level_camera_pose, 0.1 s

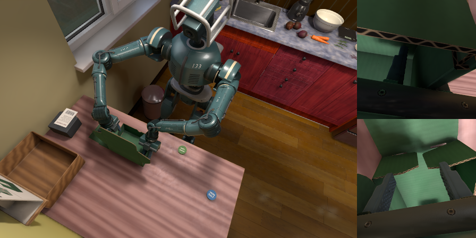R -269 965 466, 12 99 -4, 43 -1 90, 67. L -87 1020 365, -20 85 -48, 90 -4 -44, 27. Base. Camera 1047, 8 85 52, 100 -9 0
R433741367512599496543499590067 L478755341480585452590496456027 B500500500

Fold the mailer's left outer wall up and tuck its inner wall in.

R433746368513599500543495590070 L478755341480585452590496456023
